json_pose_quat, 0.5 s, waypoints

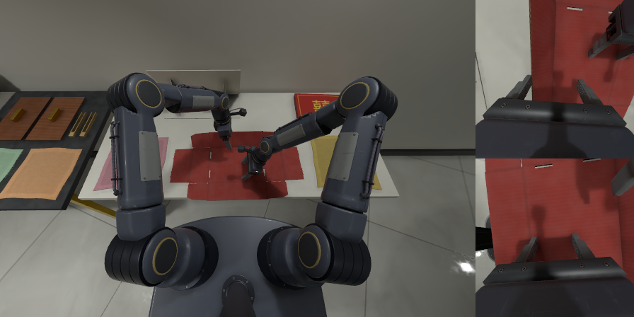R 417 -29 18, 0 43 -90, 100 1 0, 69. L 550 38 77, -5 -17 -98, -100 1 5, 91. Base. Head 0 60. Camera 38 0 775, 50 0 -87, 0 -100 0
{"right": {"position": [0.417, -0.029, 0.018], "rotation": [0.156, -0.687, -0.693, -0.154], "gripper": 0.069}, "left": {"position": [0.550, 0.038, 0.077], "rotation": [0.080, 0.704, -0.704, 0.044], "gripper": 0.091}, "base": [0.000, 0.000, 0.000], "head": [0.000, 1.045]}

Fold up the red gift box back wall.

{"right": {"position": [0.417, -0.029, 0.006], "rotation": [0.154, -0.690, -0.690, -0.152], "gripper": 0.070}, "left": {"position": [0.511, 0.038, 0.077], "rotation": [0.086, 0.703, -0.705, 0.035], "gripper": 0.090}, "head": [0.000, 1.044]}
